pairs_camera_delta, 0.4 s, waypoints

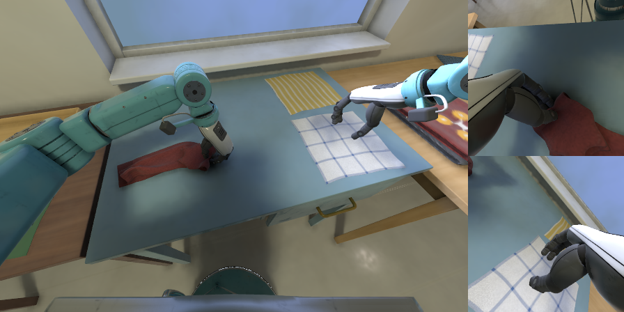R 294 -77 430, 0 59 81, -42 -73 53, 46, tips 15 17 124, 21 77 125, 4 78 125. L -70 5 491, -38 43 82, -87 -47 -16, 5, tips 15 -35 125, 21 -55 126, 4 -55 126. Base. Head 0 54. Camera 1209, 0 -58 -81

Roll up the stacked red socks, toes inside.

R: position x=+0 y=+1 z=+0 rotation rx=+0.0 ry=+0.0 rz=-0.2 grip=+1 thumb thumb_x=+0 thumb_y=+0 thumb_z=+0 index index_x=+0 index_y=+0 index_z=+0 middle middle_x=+0 middle_y=+0 middle_z=+0 | L: position x=-4 y=+1 z=+2 rotation rx=-0.1 ry=+0.5 rz=-0.7 grip=-5 thumb thumb_x=+0 thumb_y=-5 thumb_z=-1 index index_x=+0 index_y=+7 index_z=-1 middle middle_x=+0 middle_y=+9 middle_z=-1 | base forward=+0 left=+0 turn_left=+0.0 | head pan=+0.1 tilt=-0.1
